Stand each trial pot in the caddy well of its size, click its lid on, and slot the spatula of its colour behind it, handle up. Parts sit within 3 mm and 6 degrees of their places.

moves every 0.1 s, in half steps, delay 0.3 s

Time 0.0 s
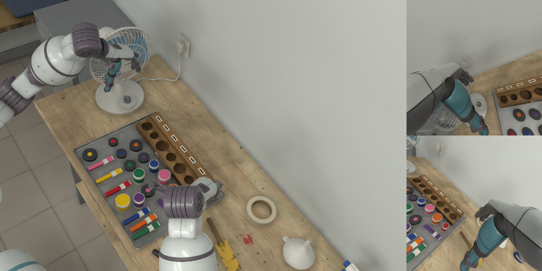C552 R530783394500600501562499579119t521486652i530630654m506630655e523802285 L461770509500600500438500422119t521513652i530370654m506370654e365794500

hold
R500498500 L500496500
R500490500e499488496 L500490500e503494497
R499480499e497476494 L499478499e503484494
R499468499e496464493 L499468499e502474493
R499462499e497458494 L497460497e502464493
R500454500e497454497 L499454499e503460492
R500446500e499452501 L500446500e506454492
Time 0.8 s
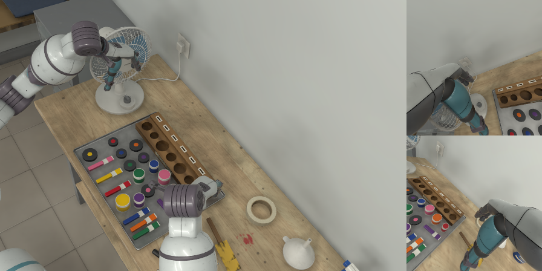C552 R530781394500600501562499579119t521486652i530630654m506630655e523800285 L461768509500600500438500422119t521513652i530370654m506370654e365793499

R500440500501500499500e500450506 L501440501501500499500e507448490
R499448499e499452501 L500448500e503452492
R500452500e499454499 L499450499e502454493
R500460500e497458497 L499460499e502462493
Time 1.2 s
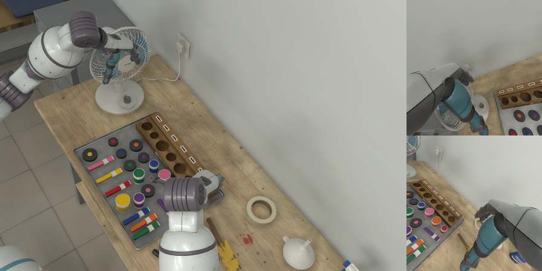C552 R530774394500600501562499579119t521486652i530630654m506630655e523790284 L461760509500600500438500422119t521513652i530370654m506370654e366784498

R501454499e497456500 L500456500e503458492
R500452500e497452497 L501454501e503456492
R500452500e497452497 L500450500e503454492
R499454499e497454497 L500452497e503456492
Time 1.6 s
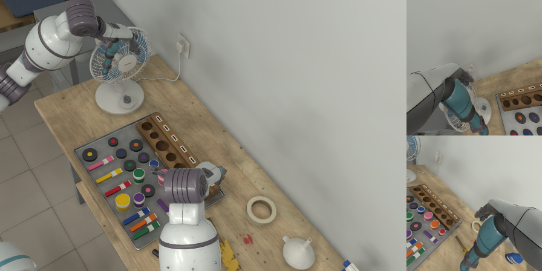C552 R530762394501600501562499579119t521486652i530630654m506630655e522781285 L461748509501600500438501422119t521514652i530370654m506370654e367775496

R499454499e497454497 L500454497e503456492
R500454500e496454496 L500454500e500458492
R500452500e496452496 L500454500e500456492
R500456500e494454494 L499456499e497456491
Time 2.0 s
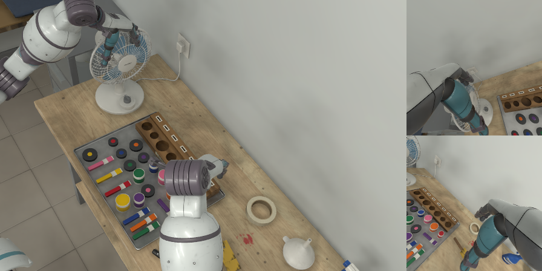C552 R530752394500600501562499579119t521486652i530630654m506630655e522772285 L461738509501600500438501422119t521513652i530370654m506370654e367766494

R499456499501500499500e493452493 L499456499e499458490
R500452500e493452493 L499450499501500499500e497452489
R499448499e493446493 L499446499e499450487
R499450499e493446493 L499450499e497450486
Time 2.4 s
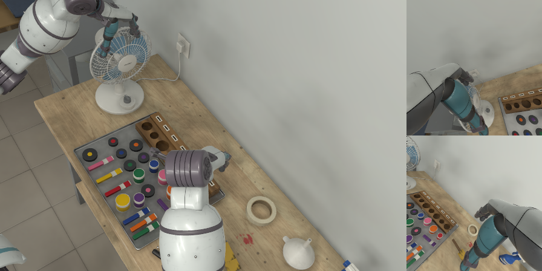C552 R530743394501600501562498579119t521486652i530630654m506630655e521762284 L461729509501600500438501422119t521513652i530370654m506370654e367757493

R499454499e490446490 L500454500e496452484
R500452500e490444490 L500452500e495448483
R500452500e489444488 L499450499e493446481
R500452500e487446490 L499452499e493448479
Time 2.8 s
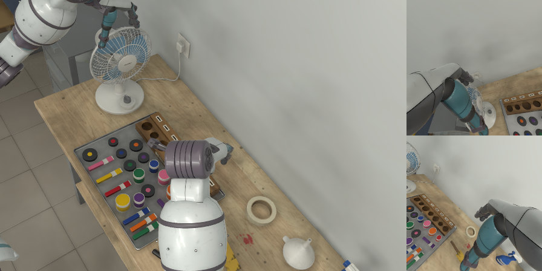C552 R529734394501600502562498579119t521486652i530630654m506630655e520752283 L461720508501600501438502422119t521514652i530370654m506370654e367748490

R499454499e486444488 L500454497e493448476
R500456500e485444487 L501458499e494450473
R501464499e483448485 L501466501e491454470
R503472500e481452485 L501476504e488458467
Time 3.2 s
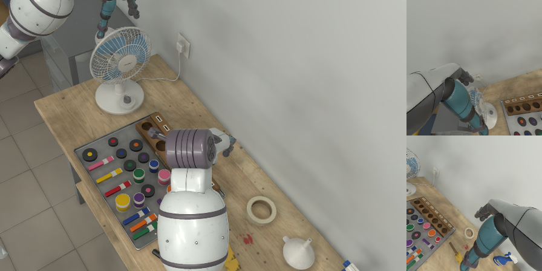C552 R529723394501600502562498579119t521486652i530630654m506630655e518740281 L460709508501600501438501422119t521514652i530370654m506370654e366737486

R503484503500500500500e483462488 L504486504500500500500e491470470
R503496506499500501500e489478494 L504500504499500501500e501488477
R503510506 L506516506e506506489
Le506508497
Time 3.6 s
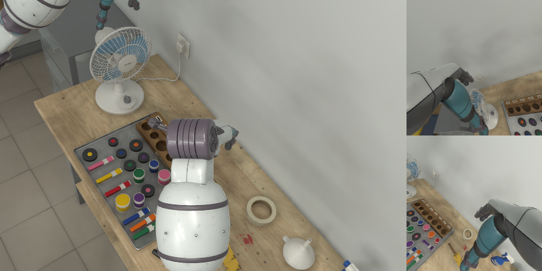C552 R529715393501600502562498579119t521486652i530630654m506630655e514730279 L461701508501600501438501422119t521514652i530370654m506370654e364727480

hold
L497490497500500500500
hold
hold
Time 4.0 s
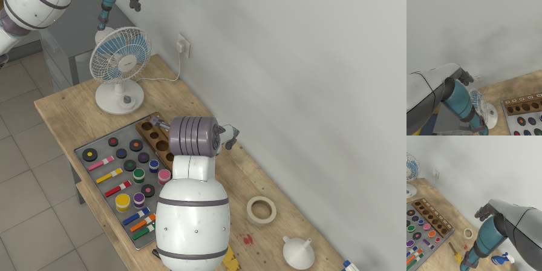C552 R530717394500600501562500579119t521486652i530630654m506630655e513727278 L462703509500600499438500422119t521514652i530370654m506370654e364727477

B500501499
R501500501 B500505496
B501511491
B502518485
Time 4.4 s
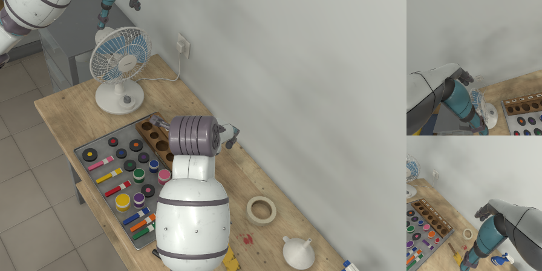C552 R530716394500600501562499579119t521486652i530630654m506630655e513727278 L461702509500600499438500422119t521514652i530370654m506370654e365726477

R493494501500500500500 B502524480
B502529476
B503533473
B503536471
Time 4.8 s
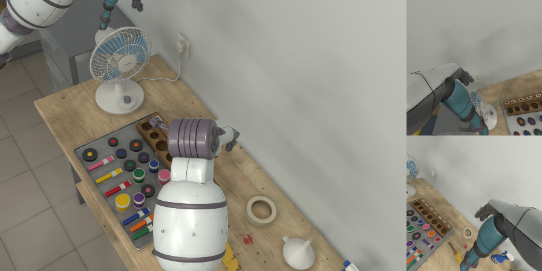C552 R529716393500600501563499577119t521486652i530630654m506630655e509727277 L463703509500600500436499423119t521514652i530370654m506370654e365726479

B503538469
B503538469
B504538468
B504537470
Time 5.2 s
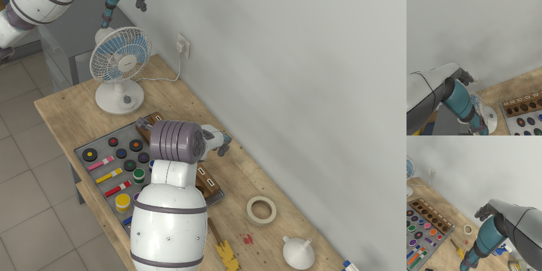C552 R523716389500600501569499572119t521486652i530630654m506630655e495727275 L466702510500600500431500428119t521514652i530370654m506370654e366726487

B503535471
B503531474
B502526478
B502521482
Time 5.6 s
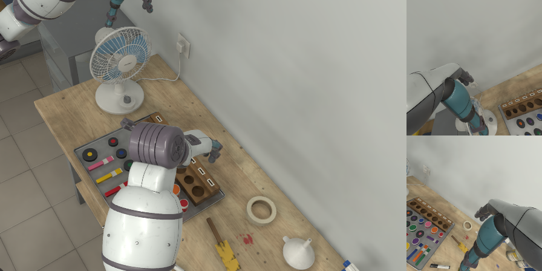C552 R516715384500600501575499566119t521486652i530630654m506630655e478727273 L470702510500600499425500434119t521514652i530370654m506370654e369726496

B501516487
B501510492
hold
hold
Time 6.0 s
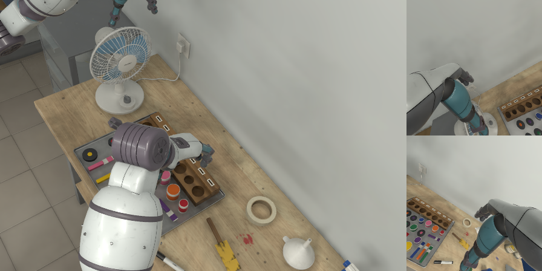C552 R511715382500600501579499562119t521486652i530630654m506630655e466727273 L472702510500600499421500439119t521514652i530370654m506370654e371726502

hold
hold
hold
R499498502
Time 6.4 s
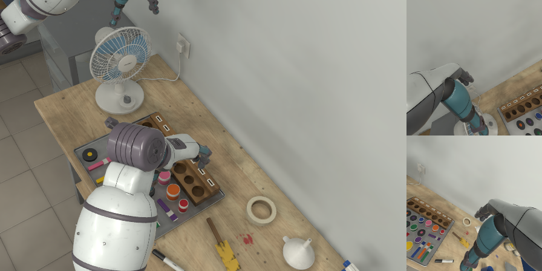C552 R509715382500600501580499560119t521486652i530630654m506630655e463727274 L473702510500600499420500440119t521514652i530370654m506370654e372726504

hold
hold
hold
hold
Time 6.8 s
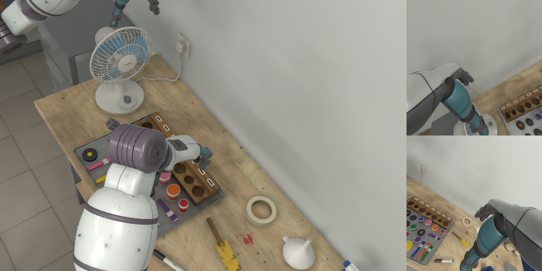C552 R510716381500600501580499560119t521486652i530630654m506630655e463727273 L473702510500600500420500440119t521514652i530370654m506370654e372726504

hold
Ri501500500m501500500
Ri503500500m502500500
Rm503500500
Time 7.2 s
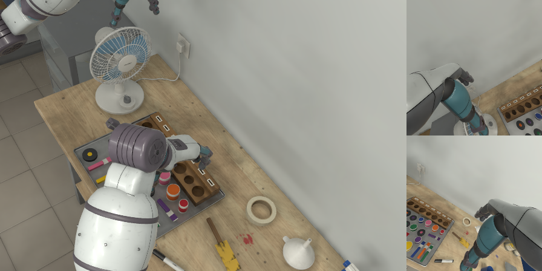C552 R510716381500600501580499560119t521486652i530630654m506630655e463727274 L473702510500600499420500440119t521514652i530370654m506370654e372726504

Ri503501500
hold
hold
hold
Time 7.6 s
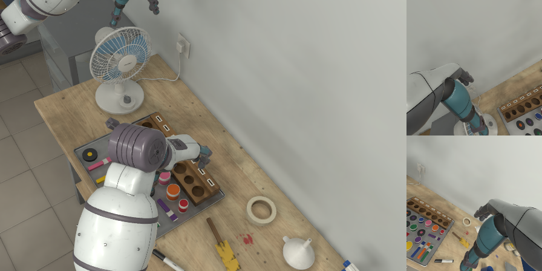C552 R510716381500600501580499560119t521486652i533629654m508630655e463727274 L473702510500600499420500440119t521514652i530370654m506370654e372726504

hold
R499500502
R497504505502500501500
R495508511505500503500
R491512518509498505500
R489514526512498507500e498504496
R485516533514500511500e497504493
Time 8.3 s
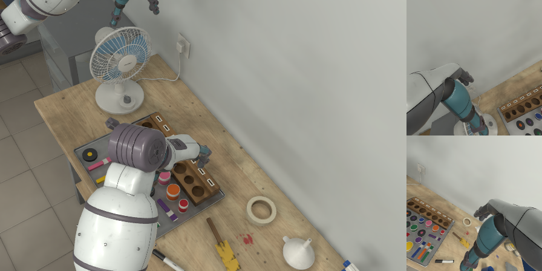C552 R510716382500600502580499560119t521486652i534630654m509630655e463727274 L473702510500600499420500440119t521514652i530370654m506370654e372726504

R479520539518500513500e495506492
R473524544522500518500e495510492
R467526550525500520500e493512489
R464528555528500524500e493514489
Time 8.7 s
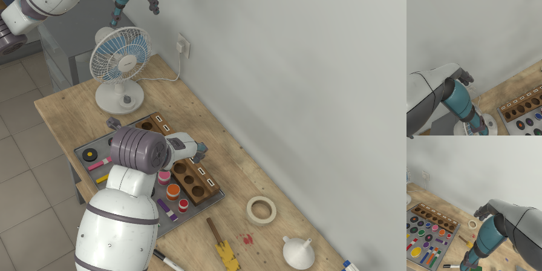C552 R507719387495599509580499561119t521486652i534630654m509630655e463728273 L473702510500600499420500440119t521514652i530370654m506370654e372726504

R458526557530500528500e491514488
R455524559533502534500e491516488
R449522560534504540500e490518485
R447518559536508545500e489518484
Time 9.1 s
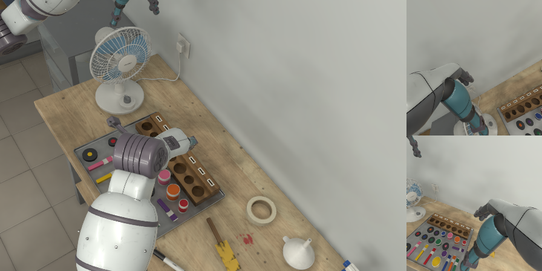C552 R499724399480594526579500561119t521486652i534630654m509630655e462730272 L473702510500600499420500440119t521514652i530370654m506370654e372726504

R446514558538510549500e487518483
R448508555539510554500e486518480
R450506551540512562500e486520480
R458498547538516568500e485520479
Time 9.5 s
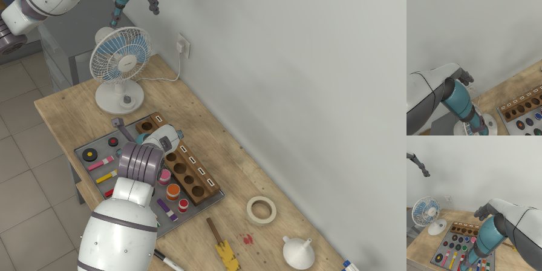C552 R490727410460580545580507559119t521486652i534630654m509630655e461734270 L473702510500600499420500440119t521514652i530370654m506370654e372726504

R465492542538518572500e483518478
R475490534538522577500e482518480
R488492528538524584500e484518481
R503486523538526588500e485520482
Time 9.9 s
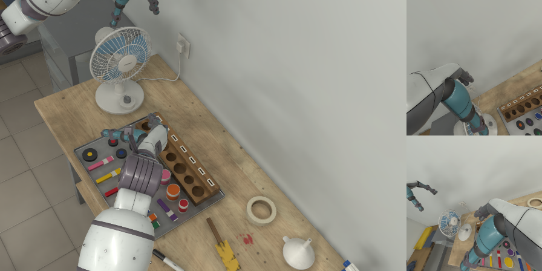C552 R478726423437538568578527556119t521486652i534630654m509630655e458737267 L473702510500600499420500440119t521514652i530370654m506370654e372726504

R520484517536526595500e488520486
R536486510535528603500e489522491
R552486506537528612500e490522497
R566492503539528617500e495524504
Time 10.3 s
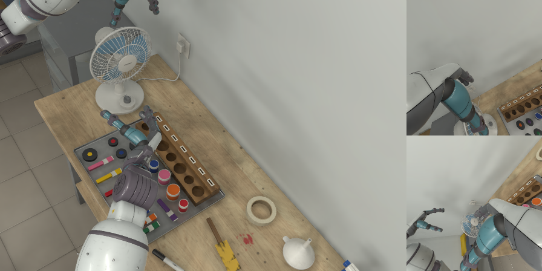C552 R476720429443483581563555556119t521486652i534630654m509630655e455741263 L473702510500600499420500440119t521514652i530370654m506370654e372726504

R575502499538526619500
R579520497537524621500
R579534497536522618500
R574548498533522616500
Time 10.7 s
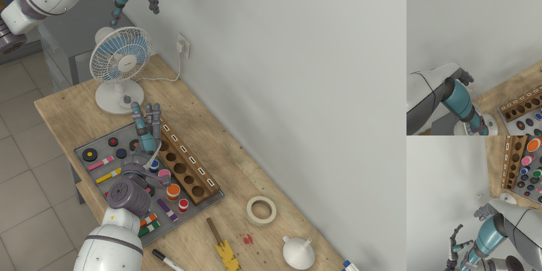C552 R490716430492435576521573565119t521486652i534630654m509630655e454745263 L473701510500600500420500440119t521514652i530370654m506370654e371726504

R564566499531520615500
R549580500530520612500
R535598500527522610500
R522608499524522606500
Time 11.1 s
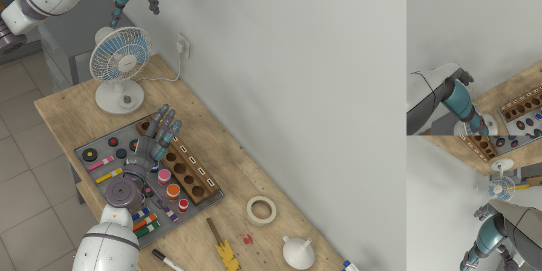C552 R508724428557440556477554581119t521486652i534630654m509630655e454751266 L473702510500600499420500440119t521514652i530370654m506370654e372726504

R506612501521522604500e504522524
R490616501519524600500e504520524
R474614501515524595500
R461614499510524591500
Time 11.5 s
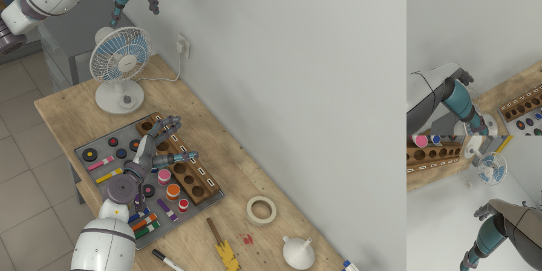C552 R516743427590483539464517592119t521486652i534630654m509630655e455758271 L473702510500600500420500440119t521514652i530370654m506370654e372726504

R449608499508524587500
R440596499505524580500e502518520
R434588497503522577500e503514518
R430578495500522570500e501514517
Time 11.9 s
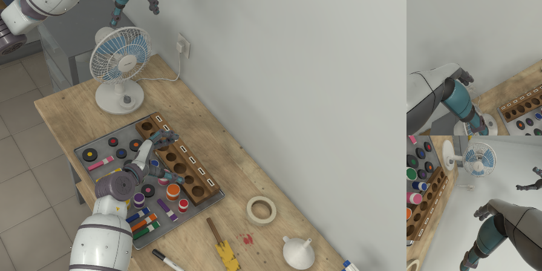C552 R510772427585547524482483597119t521486652i534630654m509630655e455763276 L473702510500600499420500440119t521514652i530370654m506370654e371726504

R429570494497520563500e501516517
R430558495495518558500
R433550494494516552500
R436540494493516547500
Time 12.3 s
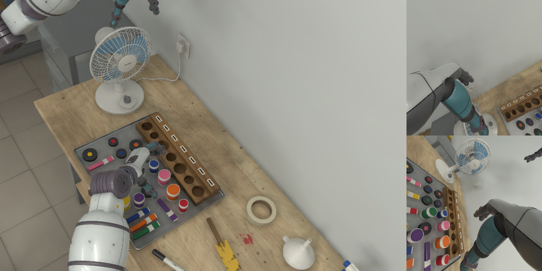C552 R495791426553583514508478597119t521486652i534630654m509630655e455767279 L473702510500600499420500440119t521514652i530370654m506370654e372726504

R441532492494514541500
R448528494493512535500
R458522493494510529500
R465514495493508524500
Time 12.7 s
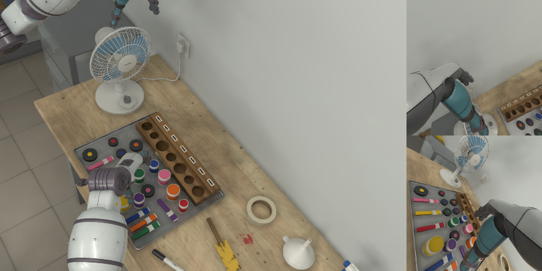C552 R481801424523597506525488596119t521486652i534630654m509630655e455770282 L473702510500600500420500440119t521514652i530370654m506370654e372726504

R473510495494506517500
R480506497497504512500
R491504499499502506500
hold
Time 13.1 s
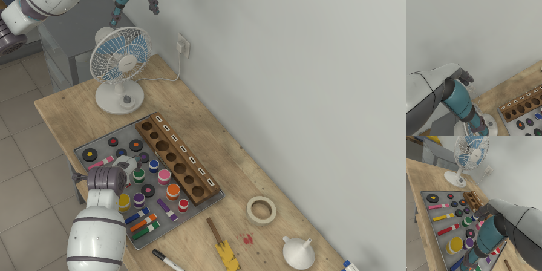C552 R471805423504600501533497594119t521486652i534630654m509630655e455772284 L473702510500600500420500440119t521514652i530370654m506370654e372726504

L500500500
R500500500
hold
Rt500501500i500499500m500499500
R498504499t500504501i500495501m500495500
R499510497t500507501i500492501m500492500
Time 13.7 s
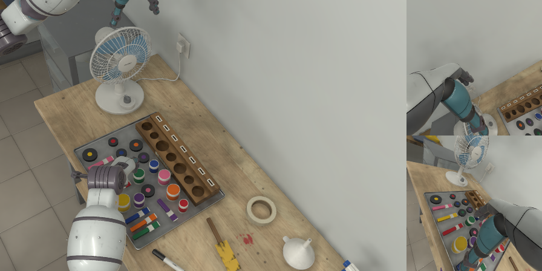C552 R469806423500600500534500594119t521486652i534630654m509630655e455773285 L473702510500600499420500440119t521514652i530370654m506370654e372726504

R499514497t500509501i500490501m500490500
R499514497t500511500i500490500m500489500
R499518497t500511500i500490500m500489500
R499522497t500511500i500490500m500489500
R499528497t500511500i500490500m500489500
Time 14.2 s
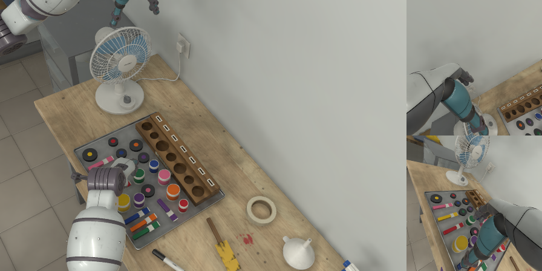C552 R469808422500600500534500594108t522493653i534622655m509623654e454773284 L473702510500600499420500440119t521514652i530370654m506370654e372726504

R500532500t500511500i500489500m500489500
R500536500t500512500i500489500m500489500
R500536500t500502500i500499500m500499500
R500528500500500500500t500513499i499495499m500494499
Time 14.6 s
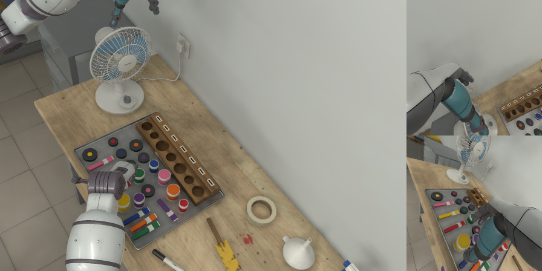C552 R469813422500600500534500594078t522508653i534607655m509607654e453774283 L473702510500600499420500440119t521514652i530370654m506370654e372726504

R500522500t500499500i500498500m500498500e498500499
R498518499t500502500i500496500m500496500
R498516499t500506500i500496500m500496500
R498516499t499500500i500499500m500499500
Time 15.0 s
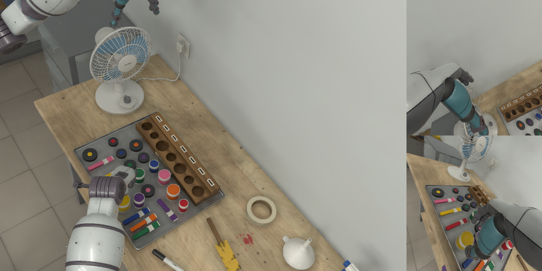C552 R469819422500600500534500594060t522519653i533600654m509600654e451777283 L473702510500600499420500440119t521514652i530370654m506370654e372726504

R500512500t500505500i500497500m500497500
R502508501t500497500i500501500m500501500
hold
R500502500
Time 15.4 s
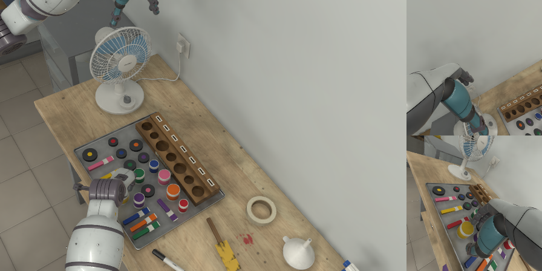C552 R469822422500600500534500594053t522522653i533596654m509596654e451777282 L473702510500600499420500440119t521514652i530370654m506370654e372726504

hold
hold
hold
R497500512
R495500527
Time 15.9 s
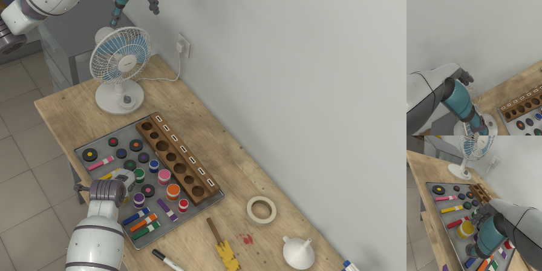C552 R469823422500600500534500594057t521519653i533597655m509597654e451777282 L473702510500600499420500440119t521514652i530370654m506370654e372726504

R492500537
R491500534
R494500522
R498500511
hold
